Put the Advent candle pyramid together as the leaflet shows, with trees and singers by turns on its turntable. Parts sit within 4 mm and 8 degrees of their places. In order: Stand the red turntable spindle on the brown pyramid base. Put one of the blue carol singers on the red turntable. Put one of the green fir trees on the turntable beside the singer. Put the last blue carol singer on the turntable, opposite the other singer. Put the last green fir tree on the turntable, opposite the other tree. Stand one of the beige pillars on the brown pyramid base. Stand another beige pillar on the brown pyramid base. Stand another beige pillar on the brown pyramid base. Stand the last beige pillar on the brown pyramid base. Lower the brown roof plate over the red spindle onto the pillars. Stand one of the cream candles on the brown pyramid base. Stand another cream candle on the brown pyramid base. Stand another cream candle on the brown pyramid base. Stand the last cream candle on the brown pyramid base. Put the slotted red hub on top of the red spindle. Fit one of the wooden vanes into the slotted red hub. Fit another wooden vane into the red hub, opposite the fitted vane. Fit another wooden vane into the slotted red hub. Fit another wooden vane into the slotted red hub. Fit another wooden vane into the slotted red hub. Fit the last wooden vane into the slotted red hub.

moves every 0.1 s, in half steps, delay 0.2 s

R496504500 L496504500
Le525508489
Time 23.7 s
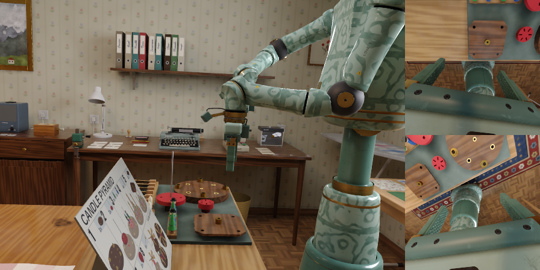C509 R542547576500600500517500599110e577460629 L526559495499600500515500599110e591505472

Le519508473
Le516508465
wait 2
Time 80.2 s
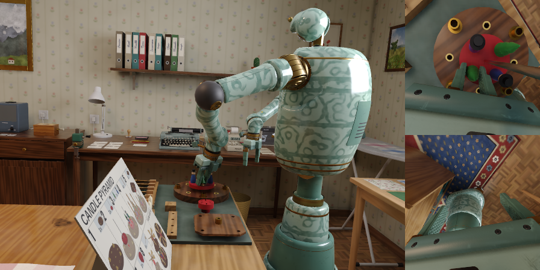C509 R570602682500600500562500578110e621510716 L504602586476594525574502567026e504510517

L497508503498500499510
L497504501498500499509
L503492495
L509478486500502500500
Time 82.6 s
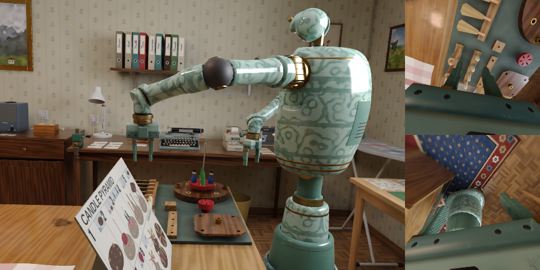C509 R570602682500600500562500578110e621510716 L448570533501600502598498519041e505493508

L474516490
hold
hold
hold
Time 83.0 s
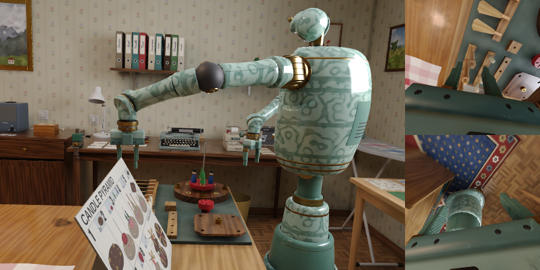C509 R570602682500600500562500578110e621510716 L441574529501600501598499519041e503496513

L494522499497500501500
L494538499497500501491
L496548500
L494550499499500502491
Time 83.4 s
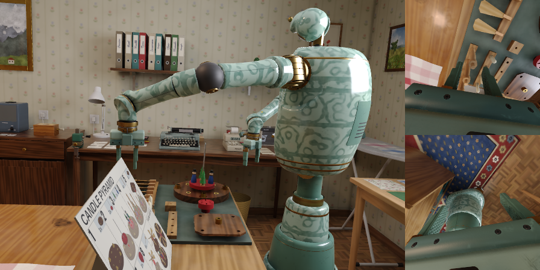C509 R570602682500600500562500578110e621510716 L441577529500600500598500519041e502497514

L494546499
L494536499
L494522499
L493510501500500500470
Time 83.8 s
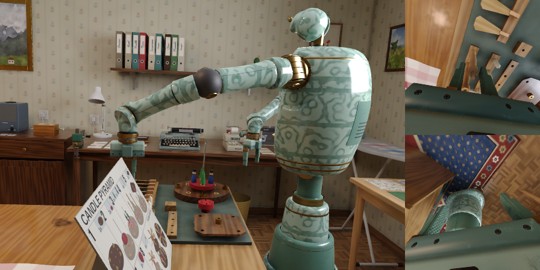C509 R570602682500600500562500578110e621510716 L441585529499600500598501519030e502501516

hold
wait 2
L494502499
L496488500
L496474500
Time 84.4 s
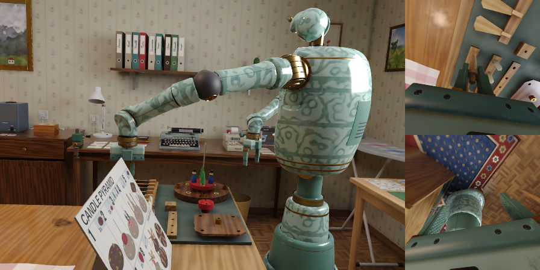C509 R570602682500600500562500578110e621510716 L440587529499600500598501519019e502502517

L496472500
L497476501
L501472507501498498500
L512466512
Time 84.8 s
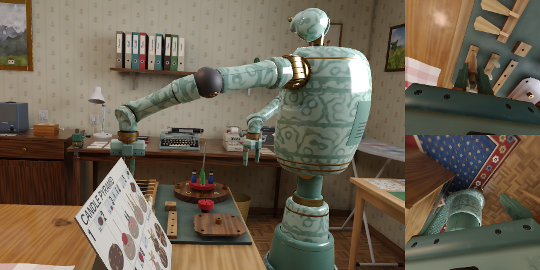C509 R570602682500600500562500578110e621510716 L441582529499600500598501519019e503499514

L538456528500496500500
L564452543500492500500
L585456555501490498500
L597464562499490497500
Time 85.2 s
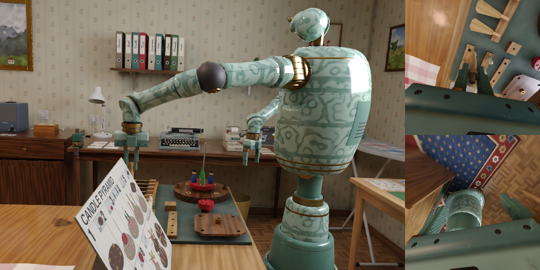C509 R570602682500600500562500578110e621510716 L445574532499600500598501521019e505495508

L604476566499488497500
L606486567502488496500
L606504567502488496500
L605518568501486498500
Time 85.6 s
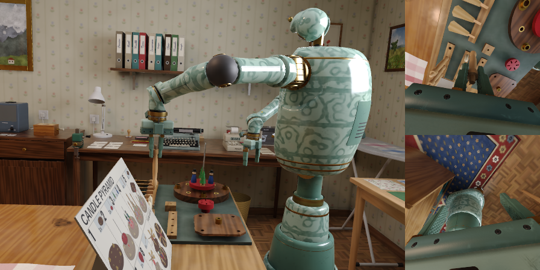C509 R570602682500600500562500578110e621510716 L468565546498600499595502530019e514490497

L603526572501488498500
L600528575500488496500
L600532575500488496500e482508520
L598534574501490498500e474508532
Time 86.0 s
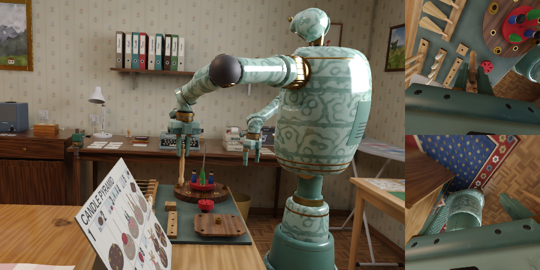C509 R570602682500600500562500578110e621510716 L491568560498600500592502539019e512492499

L593532571
L584532565501498498500
L561528548501498498500
L539522531
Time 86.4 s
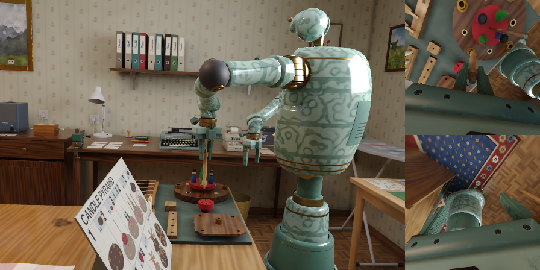C509 R570602682500600500562500578110e621510716 L512575575499600500590501544019e503496512

L517514515
L504508506
hold
hold
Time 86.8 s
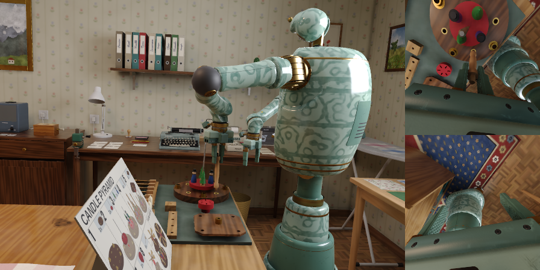C509 R570602682500600500562500578110e621510716 L520578581500600500589500545019e501499517

hold
L497508501499500502500
L497512501
L497514501497500501500
L497514501497500501500
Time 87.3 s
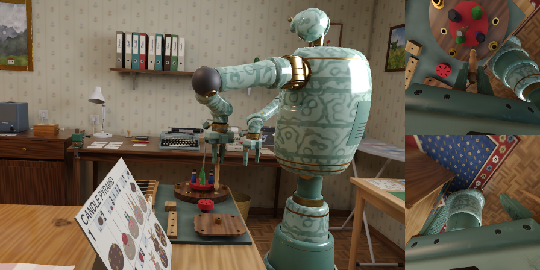C509 R570602682500600500562500578110e621510716 L520579581499600500589501545019e501500518

L497512501
L497512501
L497512501
L497512501
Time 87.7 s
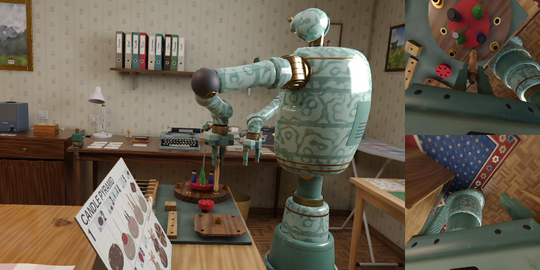C509 R570602682500600500562500578110e621510716 L520581581499600499589502545019e501501519

L497512501
L495512502
L495514502
L497514501
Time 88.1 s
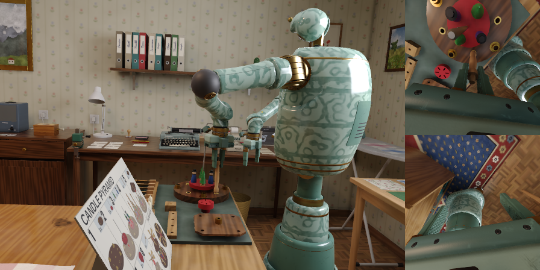C509 R570602682500600500562500578110e621510716 L520583581499600499589502545019e501501519

L497512501
L497512501499500502500
L496514500
L497502503
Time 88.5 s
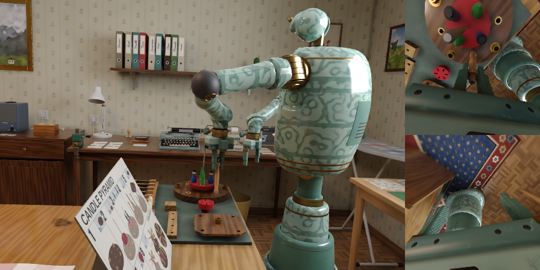C509 R570602682500600500562500578110e621510716 L520584581498600499589502545019e501502519

hold
hold
L496504500
hold
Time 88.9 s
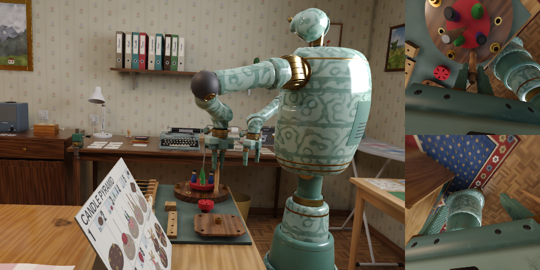C509 R570602682500600500562500578110e621510716 L520584581498600499589502545019e500502520

hold
L496504500500500500513
hold
L497502501
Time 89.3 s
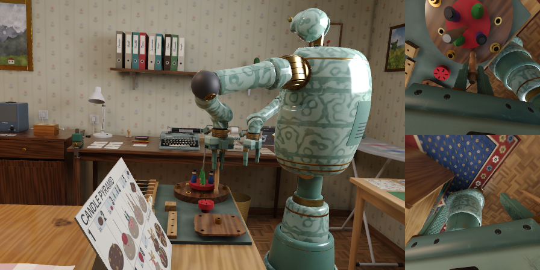C509 R570602682500600500562500578110e621510716 L520584581498600499589502545030e501502519

L499490502
L497470501
L495452502
L493442501
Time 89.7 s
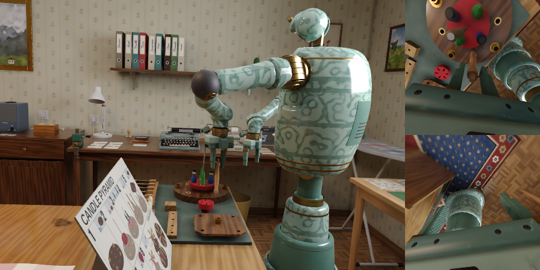C509 R570602682500600500562500578110e621510716 L520581581498600499589502545032e501501518

L482434501
L470426499
L453432498
L435452492500498500500
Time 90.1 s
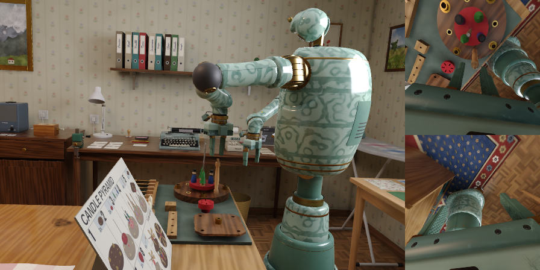C509 R570602682500600500562500578110e621510716 L517566581498600500589502545032e502494514

L416474481502496501500
L397492466504492502500
L391502450505490503500
L391504434507488503503
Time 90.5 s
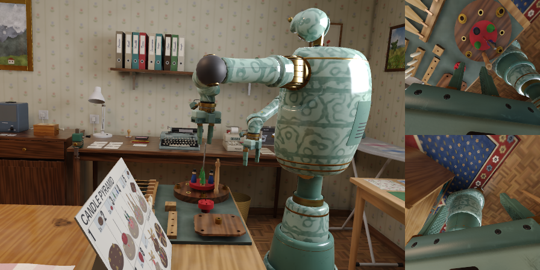C509 R570602683500600500562500578110e621510716 L500558576498600501588501548032e506491507

L399504423508486506500
L403500415508486506500
L409498412508486506500
L411498406508486506504
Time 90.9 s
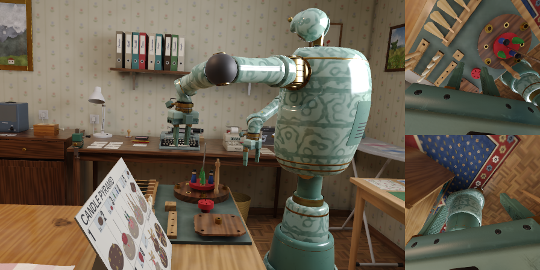C509 R570602682500600500562500578110e621510716 L479558561495600507583501556035e513490498

L416502404506488505500
L416504404506488505500
L418514405505490504500
L421528404503494503500
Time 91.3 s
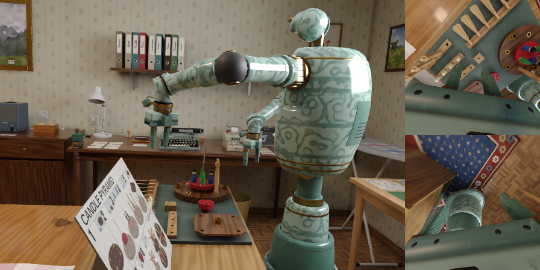C509 R570602682500600500562500578110e621510716 L461558540491599513577499563039e518489492

L426544413
L432560427
L447564447
L464556468
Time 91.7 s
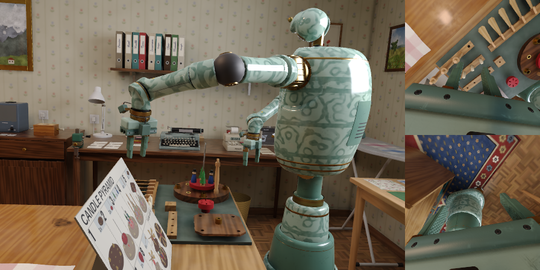C509 R570602682500600500562500578110e621510716 L445566522489598514576499565039e514491497

L480536486
hold
hold
L497508501
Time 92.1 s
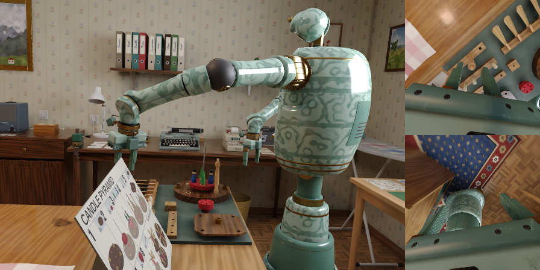C509 R570602682500600500562500578110e621510716 L441573517489598514576499565039e510494501

L497522501499498502500
L497538501499498502493
L497548501
L496552500
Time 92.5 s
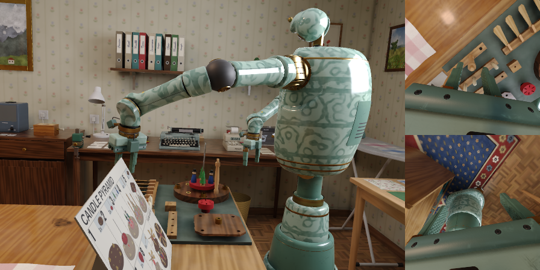C509 R570602682500600500562500578110e621510716 L441577517488598513575500566032e510495502

L496546500
L496536500
L496522500
L496510500498500499468
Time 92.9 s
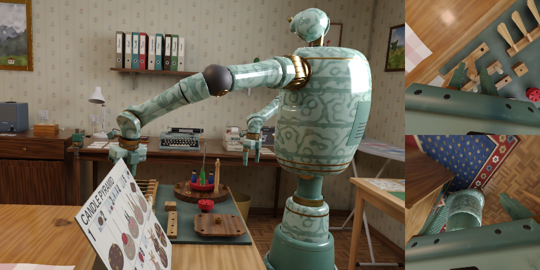C509 R570602682500600500562500578110e621510716 L441586517488598513575500566032e508499505

hold
L496504500500500500500
hold
L496502500
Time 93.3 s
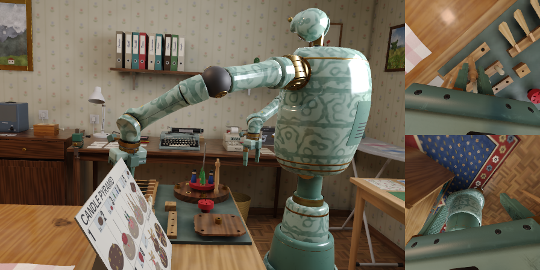C509 R570602682500600500562500578110e621510716 L441587518488598513575501566019e508499505

L496488500
L496474500
L497472501
L498476504
L500472509
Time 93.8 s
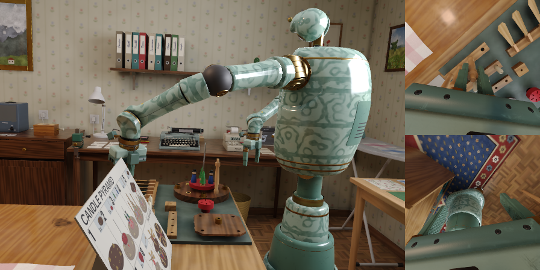C509 R570602682500600500562500578110e621510716 L441583518488598513575501566019e509497503

L509466519500502500500
L525456540500508500500
L541446563501516498500
L556448583501522498500
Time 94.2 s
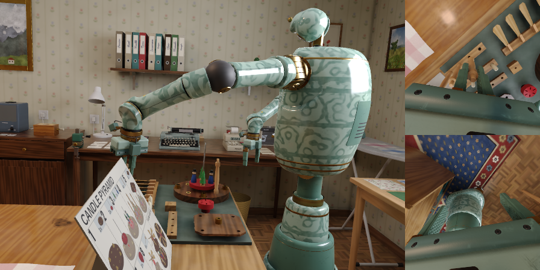C509 R570602682500600500562500578110e621510716 L443575520487598513576501565019e513493498

L565460594499528497500
L571480599499530497500
L575498601501530498500
L575514601501532498500
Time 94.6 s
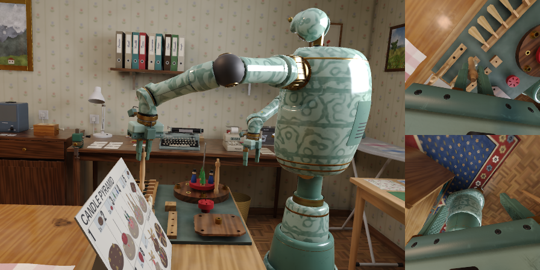C509 R570602682500600500562500578110e621510716 L456565538490598514586502551019e516490494

L576524599501532498500
L578532598501528498500
L577536595501524498500
L572540588501516498500e482508520
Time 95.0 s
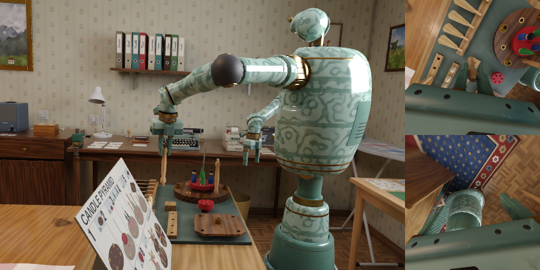C509 R570602682500600500562500578110e621510716 L473568559493598516595502531019e513492497

L564540580501510498500
L547532561
L533526539
L513514519
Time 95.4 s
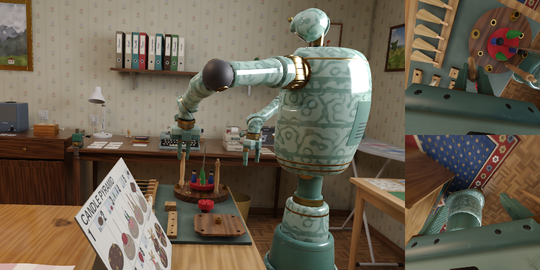C509 R570602682500600500562500578110e621510716 L489575576496598517598501520019e507496506

hold
hold
L496504500
hold
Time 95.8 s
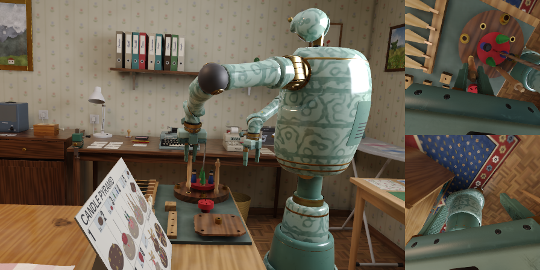C509 R570602682500600500562500578110e621510716 L492577580496598517598501520019e506497508

hold
L497506501
L497510501
L497514501
L497514501
L497512501
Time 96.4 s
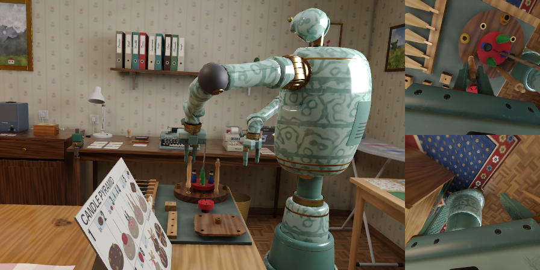C509 R570602682500600500562500578110e621510716 L492578580496598517598501520019e506497508

L497510501
L497512501
L497512503
L495512502
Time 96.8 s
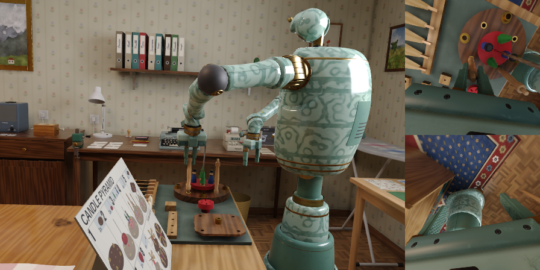C509 R570602682500600500562500578110e621510716 L492580580496598517598501520019e506498508

L496512500
L497514501
L497514501
L497512503
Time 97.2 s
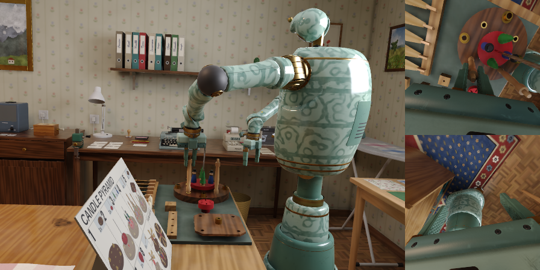C509 R570602682500600500562500578110e621510716 L492582580496598517598500520019e505499509

L496512500
L496510500
hold
hold
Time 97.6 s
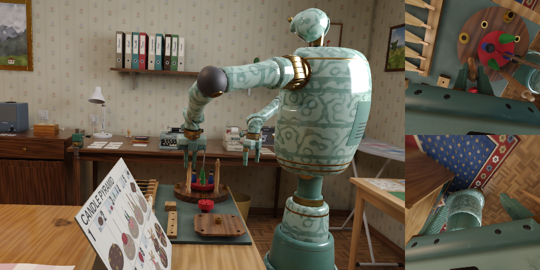C509 R570602682500600500562500578110e621510716 L492584580496598517598500520019e505499509

L496508500
L497506501500500500513
hold
R497502503
hold
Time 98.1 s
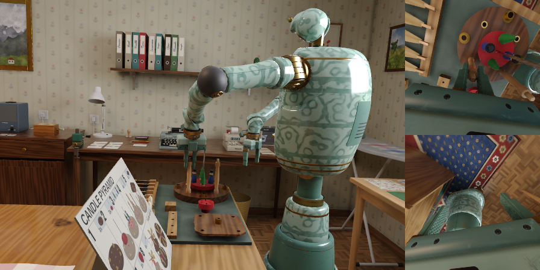C509 R570602682500600500562500578110e621510716 L492584580496598518598500520032e505499509

L497500501
L497482501
L496464500
L495448497
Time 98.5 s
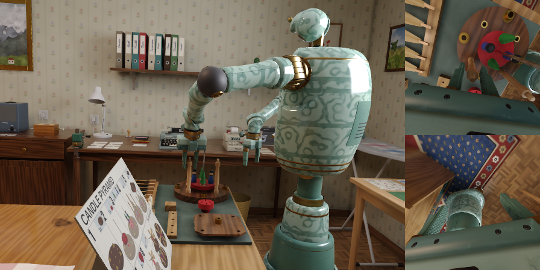C509 R570602683500600500562500578110e621510716 L492582580496598518598500520032e506499509

L493438492
L487426481498498499500
L483426466498496499500
L476438447498492499500
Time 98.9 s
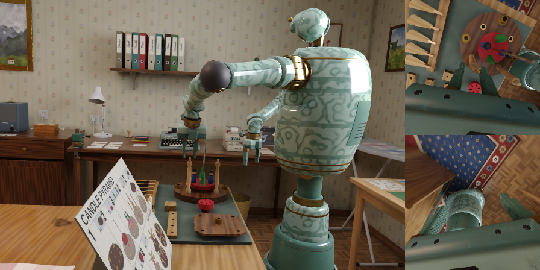C509 R570602683500600500562500578110e621510716 L491568578496598517598501521032e508494504

L467458432501486498500
L459480417501480498500
L450494404498476499503
L441502400498474499500
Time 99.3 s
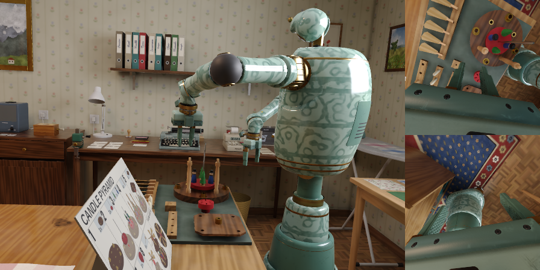C509 R570602683500600500562500578110e621510716 L485558563494598517595500530032e517489493

L433506401500474500504
L426512407500472500500
Re509496504 L421518408497472501500e530498478
L422526411497474501500
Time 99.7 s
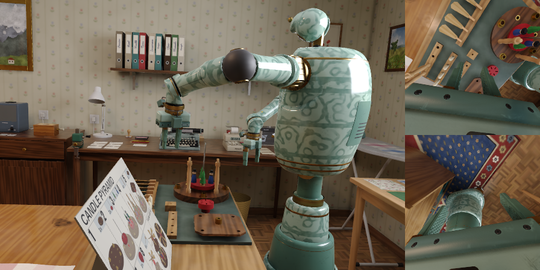C509 R570602682500600500562500578110e621510716 L471559542492598516587499548037e523487488

L424534412500476500503
L427540411500480500500
L428540412499484502500
L433542416
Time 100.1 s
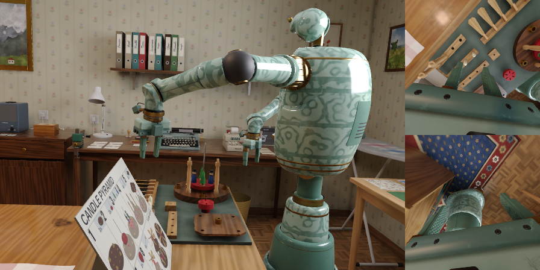C509 R570602682500600500562500578110e621510716 L455565523490598514578499563040e521489490

L440540424
L453534443
L469526466
L483516485
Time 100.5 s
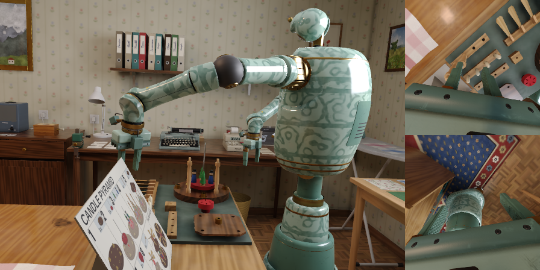C509 R570602682500600500562500578110e621510716 L444572507489598514575499566040e514492497

hold
hold
L496504500
L496506500
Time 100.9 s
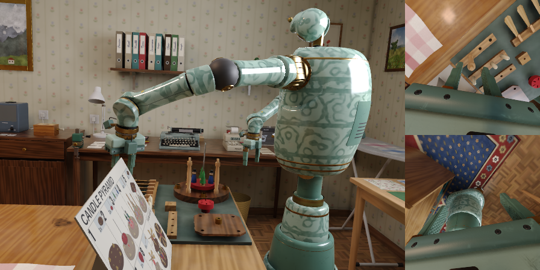C509 R570602683500600500562500578110e621510716 L442574505488598514575500566040e512493499

L496520498
L496538498498500499492
L496548500
L496550500500500500490
